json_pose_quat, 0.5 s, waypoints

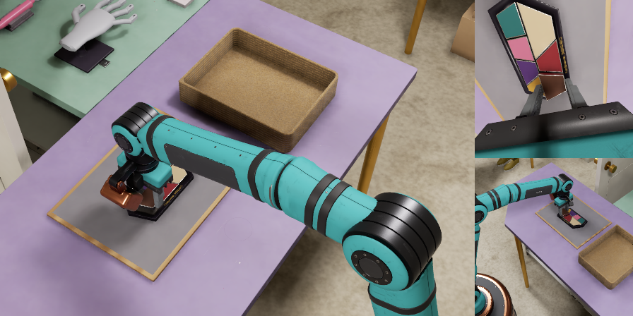R 778 137 49, 0 0 -100, -97 -26 0, 44. Camera 0 584 1301, 46 -42 -79, -66 -75 1
{"arm": {"position": [0.778, 0.137, 0.049], "rotation": [0.001, -0.794, 0.608, 0.001], "gripper": 0.044}}

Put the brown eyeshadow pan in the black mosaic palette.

{"arm": {"position": [0.778, 0.138, 0.039], "rotation": [0.001, -0.797, 0.603, 0.000], "gripper": 0.040}}
